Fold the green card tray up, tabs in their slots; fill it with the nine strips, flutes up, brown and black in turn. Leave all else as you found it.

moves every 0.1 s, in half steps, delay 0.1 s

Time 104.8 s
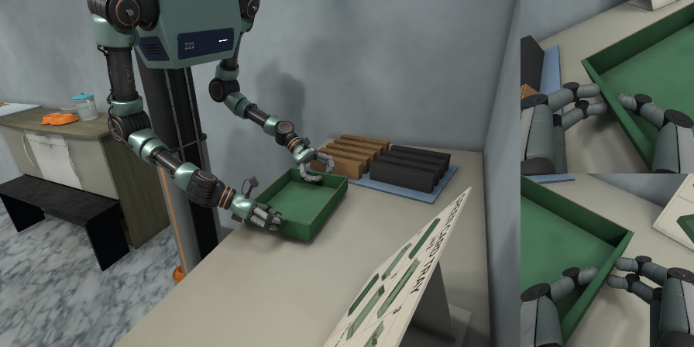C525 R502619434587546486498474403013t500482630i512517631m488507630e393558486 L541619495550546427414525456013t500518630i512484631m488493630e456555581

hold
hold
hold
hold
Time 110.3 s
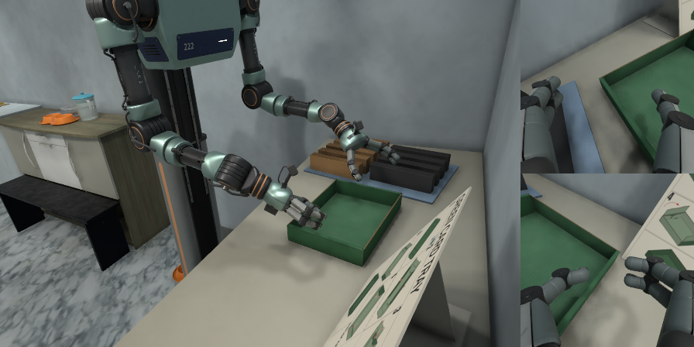C525 R519603414583552481498468405040t500471630i512528631m488528631e405561476 L575604480541555427409515460110t500564646i512437647m488437647e489560574

R397500539484486532500 L500492598517480530500t500494500i500511500m500511500
R401504538486486532500 L495496591519480530500t500494500i500512500m500512500
R398506536485488534500 L491496588521478528500t500494500i500512500m500513500
R395506537487488534500 L486496587519478528500t500493500i500512500m500512500
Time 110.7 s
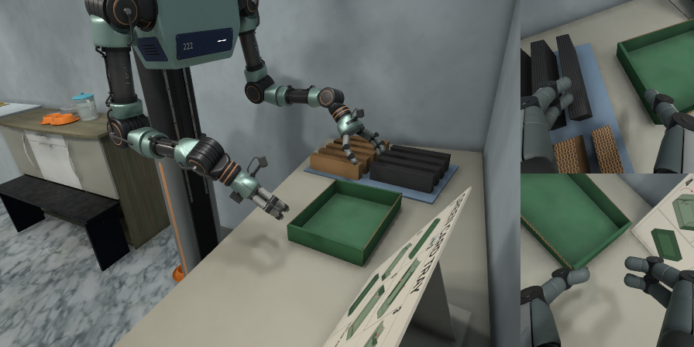C525 R497603422572567482517458411040t500471630i512528631m488528631e390558482 L575603501536572441414502449090t500557646i512450647m488450647e493557588

R397504539487490534500 L480498586519476526500t500492500i500512500m500512500
R397504537489490537500 L476498581519476526500t500492500i500512500m500512500
R396504535491492537500 L473500578519476526500t500491500i500512500m500512500
R396502533491492537500 L472502574519476526500t500491500i500505500m500505500
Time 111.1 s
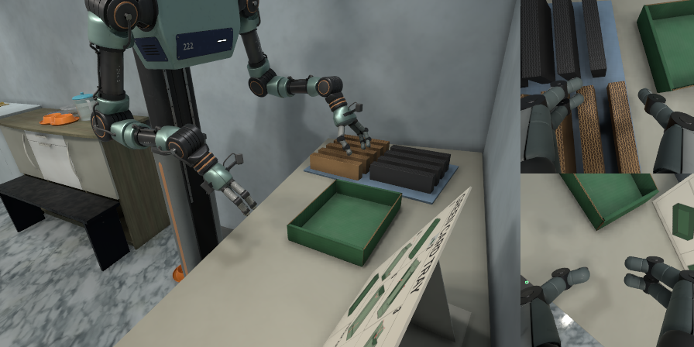C525 R475605430554582480534457416040t500471630i512528631m488528631e378553489 L571603519530585458424494435066t500547646i512464647m488465647e496553600

R396500533493492537500 L470502572522476524500t500491500i500505500m500505500
R396496531493492537500 L469502569522476524500t500489500i500504500
R397494529495494538500 L465502567520476522500t500489500m500503500
R405492529496494534500 L463504564520476522500t500497499i500504499m500504499
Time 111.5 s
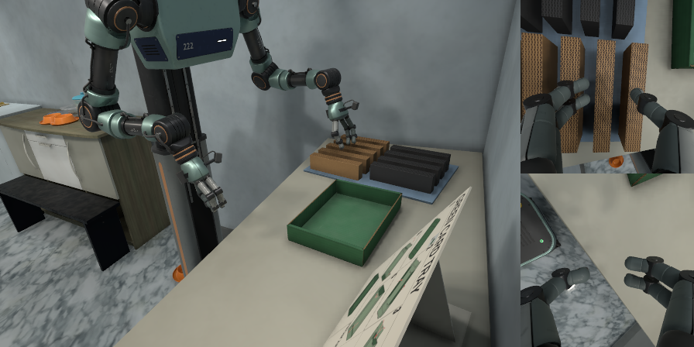C525 R453605437532592477549464421040t500471630i512528631m488528631e368546496 L564604534520595476438493422048t500535646i512470647m488470647e499548608

R437494519498496522500 L463504564522474523500t500497500i500501500m500501500
L463502564522474523500t500496499i500502500m500502500
L462502560523474521500t500491498i500505499m500505499
L465502554521476518500t500498500i500501500m500501500
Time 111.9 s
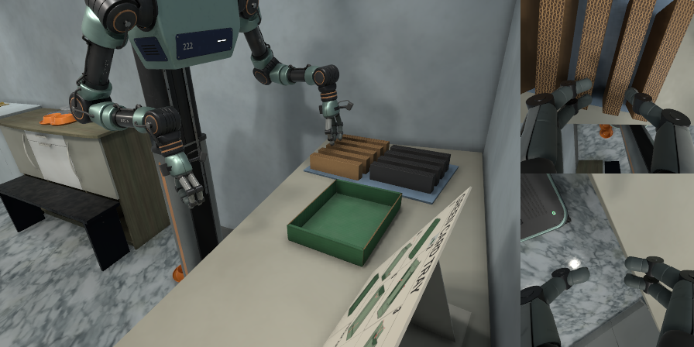C525 R442604440520595477555469422040t500471630i512528631m488528631e364543498 L556605548508599493454497411040t500530645i512473646m488473646e501544614

L477500534514484513500i500498500m500498500
Lm500497501
R498500500
hold
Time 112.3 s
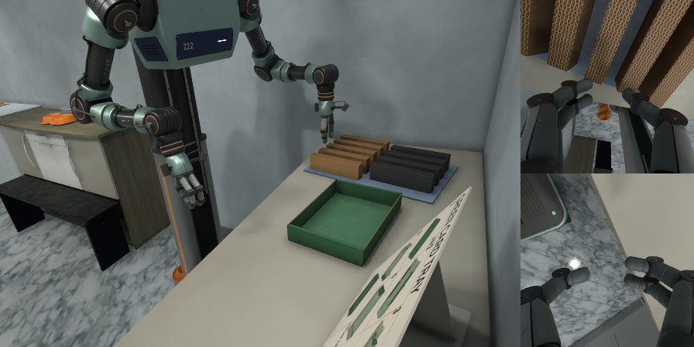C525 R442604440520595477555469422040t500471630i512528631m488528631e365543498 L552605555501600501463502407039t500529645i512473646m488473646e502543615

hold
hold
L500500500
R498502500 L500502498
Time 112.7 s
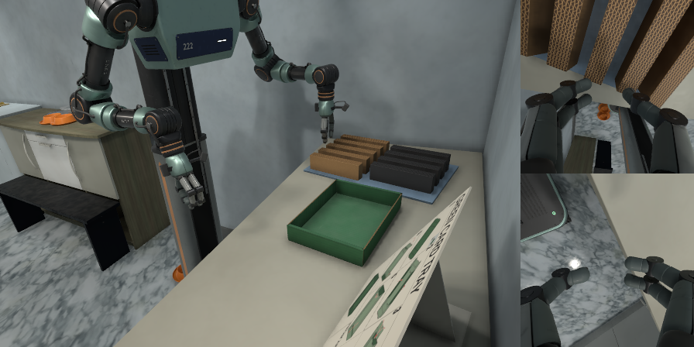C525 R442604440520595477555469422040t500471630i512528631m488528631e364543498 L552605554501600501463502407040t500529645i512472646m488472647e502543615

L500500498
hold
hold
hold
B500501496
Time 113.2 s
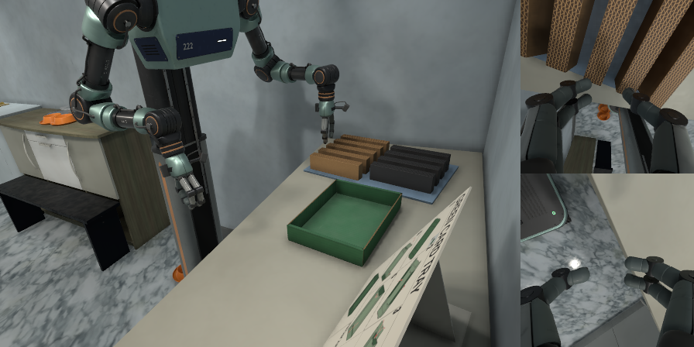C525 R442605440520595477555469422040t500471630i512528631m488528631e364543497 L553605554501600501463501407040t500529645i512472646m488472647e502543614

B498503484
B496505467
R500498500 B494508451
B492510438
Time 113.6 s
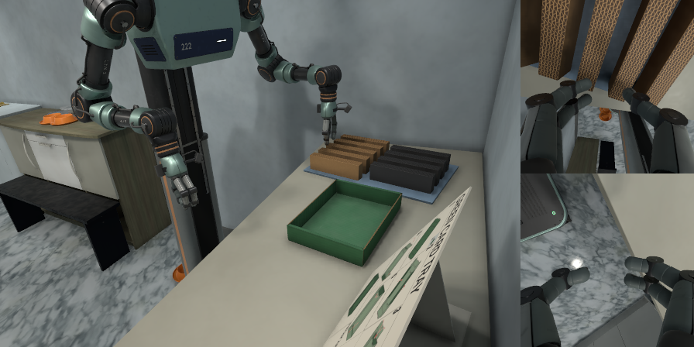C525 R434605441518595475548470418040t500471630i512528631m488528631e362543505 L554605546501600501455502410040t500529646i512472646m488472647e508543611

B492512431
B492511432
B493510437
B493508446
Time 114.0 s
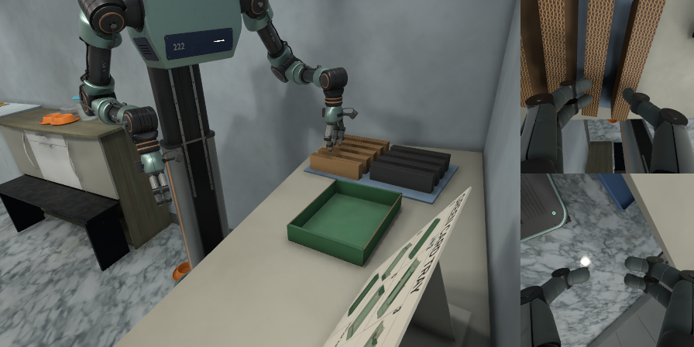C525 R417604449513595472531469410040t500471630i512528631m488528631e358543525 L555605528501600501439501421040t500529645i512472646m488472647e523543600

B495506461
B497504477
hold
hold
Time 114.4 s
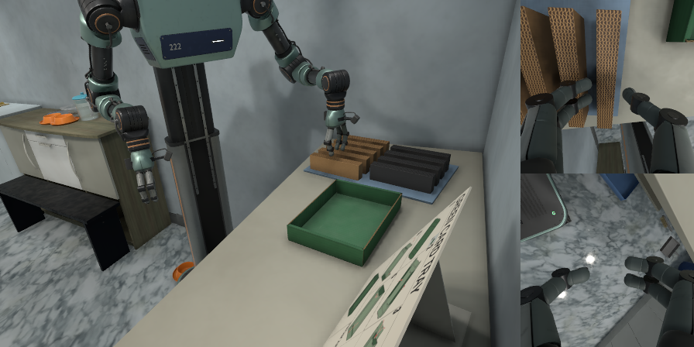C525 R411604452511595471524469408040t500471630i512528631m488528631e358543533 L554605521501600501433502426040t500529646i512472646m488472647e528543595

hold
hold
hold
hold
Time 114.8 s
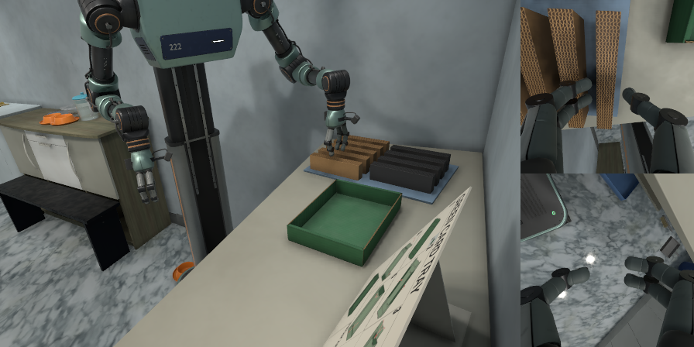C525 R411605452511595471524469408040t500471630i512528631m488528631e358543533 L554605521501600501433502426040t500529646i512472646m488472647e528543595

L499510504
L497522506500498500500
L497526506
L497526504500498500500
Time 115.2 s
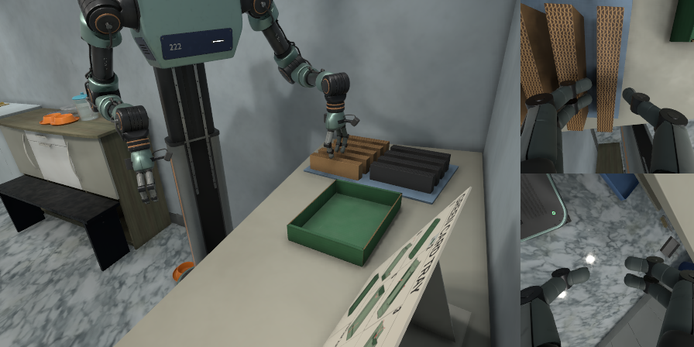C525 R411605452511595471524469408040t500471630i512528631m488528631e358543533 L554609522501600501434501425040t500529646i512472646m488472647e526544595

L498524502
L500522502t500496500i500503500m500505500
L500514500t500495500i500504500
L500508500t500495500m500505500
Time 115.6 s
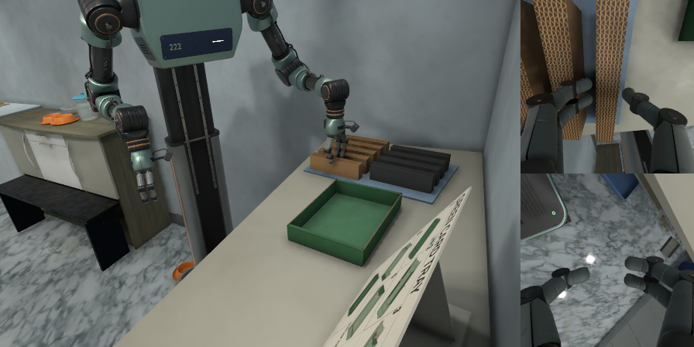C525 R411605452511595471524469408040t500471630i512528631m488528631e358543533 L554614522501600501434501425034t500526645i512474646m488475647e523546594

Lt500495500i500504501m500505500
Li500504501
Lt500499500i500499500m500501500
L498492500t500496499i500501499m500503499
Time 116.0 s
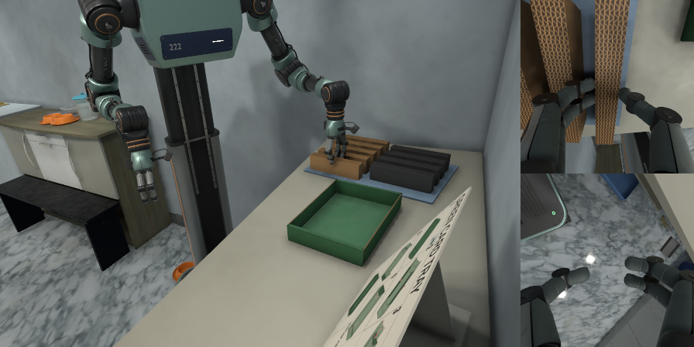C525 R411605452511595471524469408040t500471630i512528631m488528631e358543533 L554614522501600501434501425029t500523646i512477647m488478647e523546594

L498454500t500493497i500504498m500506498
L498412498t500491497i500506498m500507497
L495396483500500502500t500491497i500506498m500508497
L489412461497498504500i500506499m500508498
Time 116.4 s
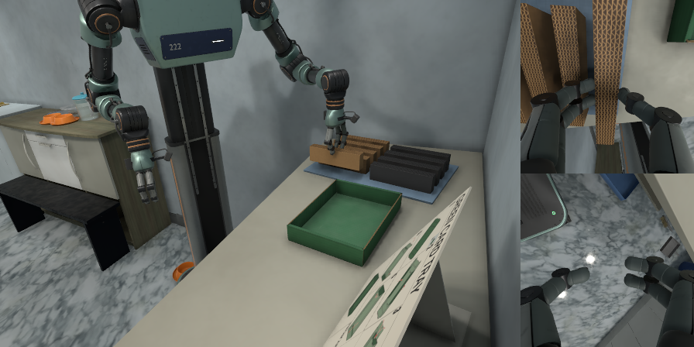C525 R411604452511595471524469408040t500471630i512528631m488528631e358543533 L554600521501600501434501425026t500521645i512478646m488479646e531540596

L483444428495498505500
L478480402495498507500
L472500389494498509500
L471502385494498509500
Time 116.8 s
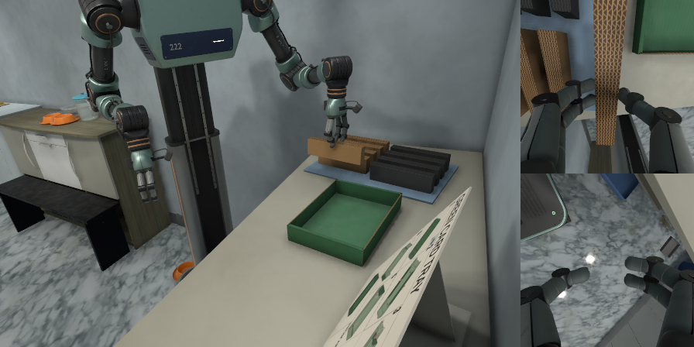C525 R411604452511595471524469408040t500471630i512528631m488528631e358543533 L550594503496600497436495424026t500521645i512478646m488479647e523553576

L471502387495498507500
L474504391495498507500
L473504393493496507500
L475504396493496507500
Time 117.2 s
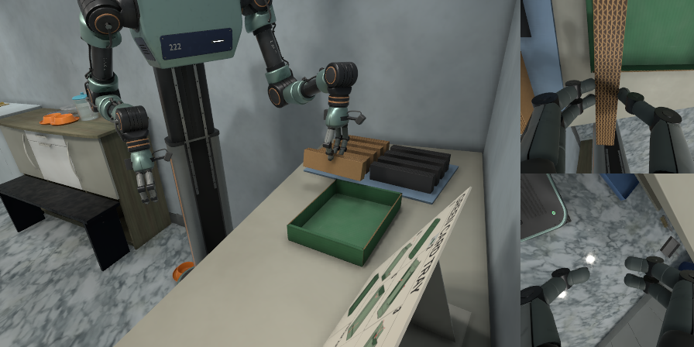C525 R411605452511595471524469408040t500471630i512528631m488528631e358543533 L544595479490599493437488423026t500521645i512478646m488479647e512558550

L474502391492496509500
L475502394492498509500
L475502394493498507500
L475502394493498507500
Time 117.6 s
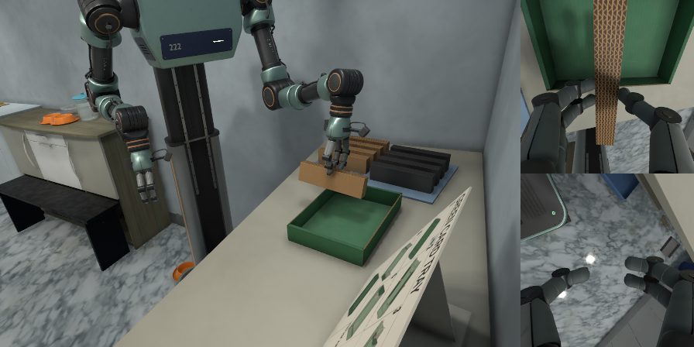C525 R411605452511595471524469408040t500471630i512528631m488528631e358543533 L539596456484598488440481422026t500521645i512478646m488479647e508554530

L474502391491496506500
L473502395491496506500
L473502393492496509500
L478502402493498507500
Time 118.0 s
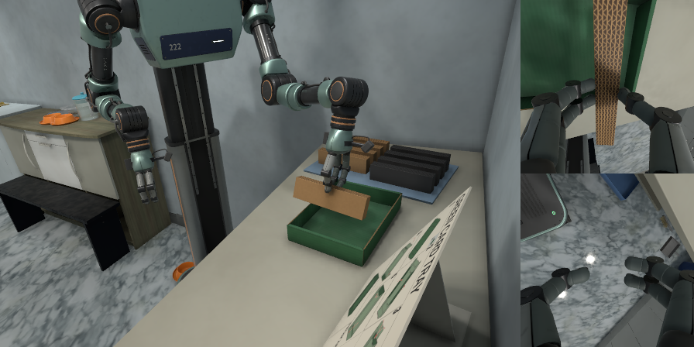C525 R411605452511595471524469408040t500471630i512528631m488528631e358543533 L533597433479596483443474422026t500521645i512478646m488479647e509545513

L485500438495498505500
hold
L500498502
L501498506498500500500
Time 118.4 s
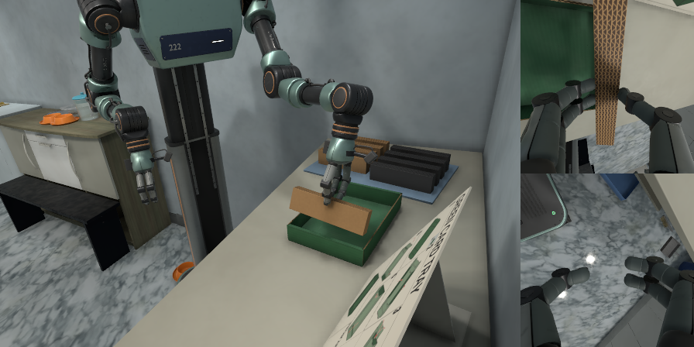C525 R411605452511595471524470408040t500471630i512528631m488528631e358543533 L531597424477595481444471422026t500521645i512478646m488479647e510540507

L501500504
L502514502498502498500
L504526499
L504530499498502498500
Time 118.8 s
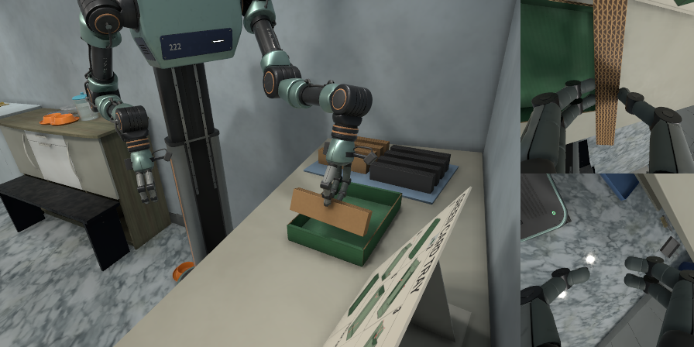C525 R411605452511595471524469408040t500471630i512528631m488528631e358543533 L532599425477595480443471423026t500521645i512478646m488479647e510540508

L504526499
L500530502497500495500
L498536502495500493500
L493542503493500493500
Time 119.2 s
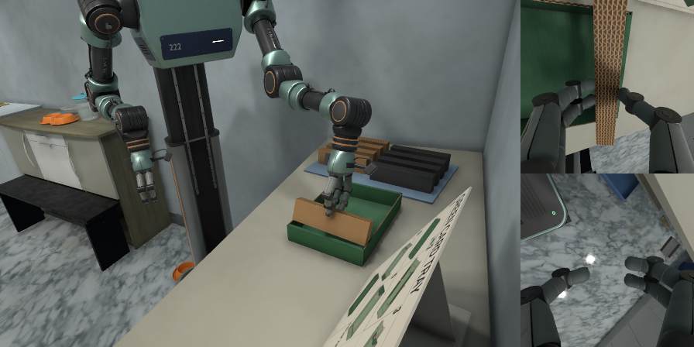C525 R411605452511595471524469408040t500471630i512528631m488528631e358543533 L532607424480596479442471424026t500521645i512478646m488479647e510541508

L491538502493500493500
L491534502
L494522499498500498500t500494499i500504499m500506499
L498508498t500498500i500501500m500502500
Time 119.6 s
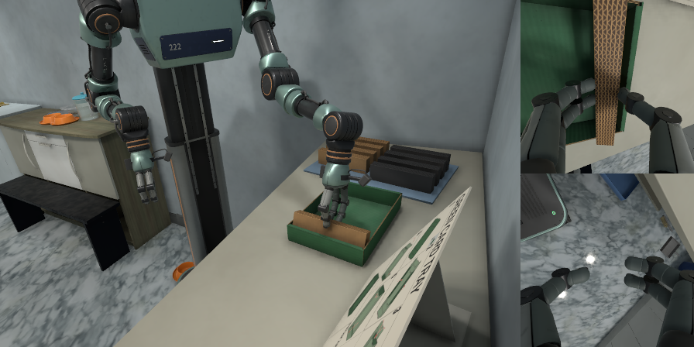C525 R411605452511595471524469408040t500471630i512528631m488528631e358543533 L531614424483596476441471425026t500521645i512478646m488479647e508542509

L498498498t500501500i500499500m500499500
L496492497t500502500i500498500m500498500
L494488497t500503500i500497500m500497500
L490484490t500504500i500496500m500496500
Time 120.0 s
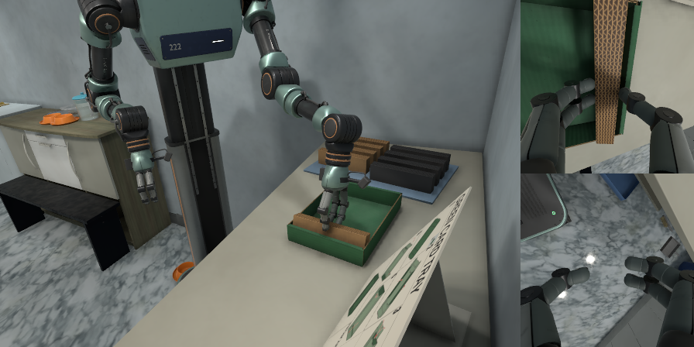C525 R411605452511595471524469408040t500471630i512528631m488528631e358543533 L530614423484596476441471425031t500524646i512476647m488476647e508541508

L487482483t500506500i500495500m500494500
L490474490
L496468499
L501474504
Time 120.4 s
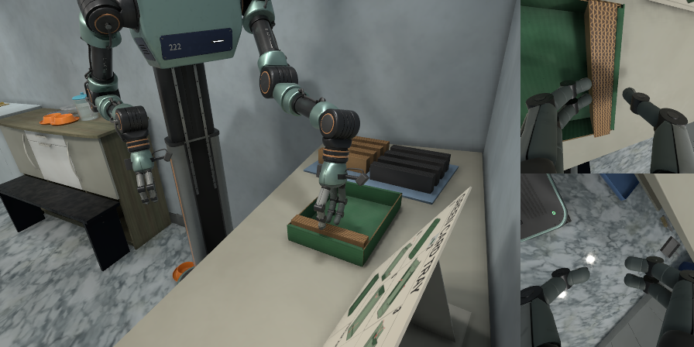C525 R411605452511595471524470408040t500471630i512528631m488528631e358543533 L529609420484596476441471425041t500530646i512471647m488471647e507541507

Lt500501500i500499500
hold
hold
hold
hold
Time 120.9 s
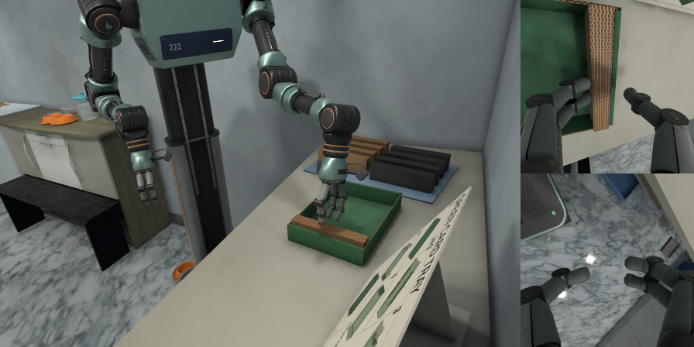C525 R411605452511595471524470408040t500471630i512528631m488528631e358543533 L529608421484596476441471425043t500530646i512471647m488471647e507541507

hold
L499496504
hold
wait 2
L519476520502500498500
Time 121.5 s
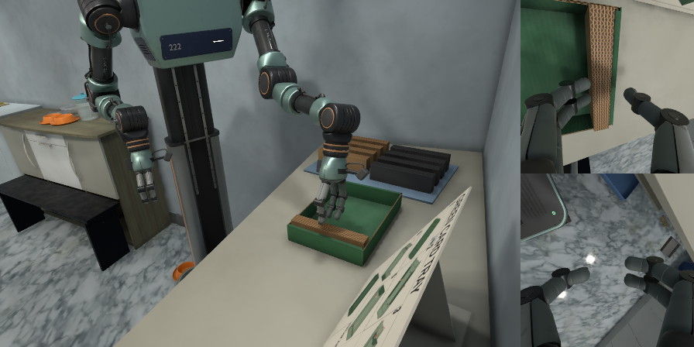C525 R411605452511595471524469408040t500471630i512528631m488528631e358543533 L529608421484596476441471425043t500530646i512471647m488471647e506541507

L539456540
L559464562505502497500
L569488574505502497500
L578500580507502495500
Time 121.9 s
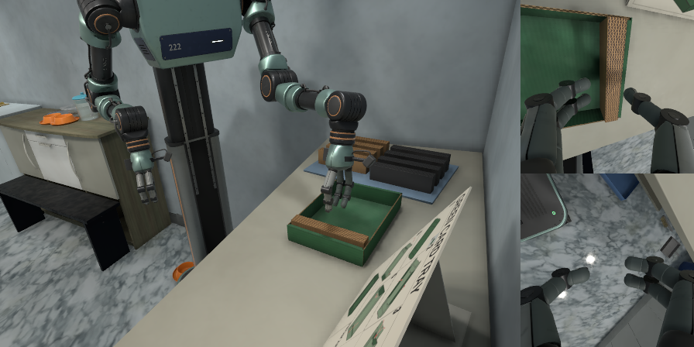C525 R411605452511595471524470408040t500471630i512528631m488528631e358543533 L538602430485597478440474425043t500530646i512471647m488471647e511545514

L577502578507502495500
L576500580507502495500
L576500580507500495500
L576500580507500495500
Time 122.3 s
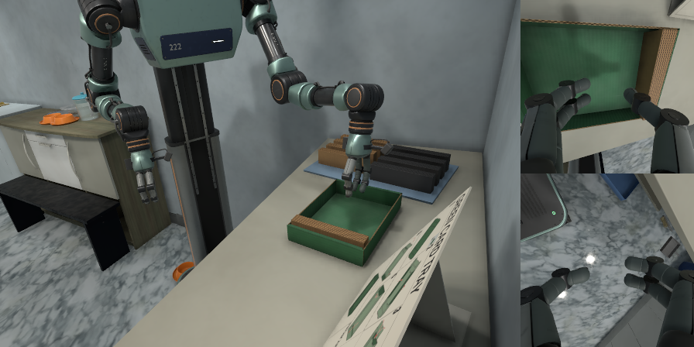C525 R411605452511595471524470408040t500471630i512528631m488528631e358543533 L554602446488598483438479424043t500530646i512471647m488471647e520548525

L578500580505502495500t500499500i500501500m500501500
L576500580505502497500
L576500580507502497500
L575500577507502495500
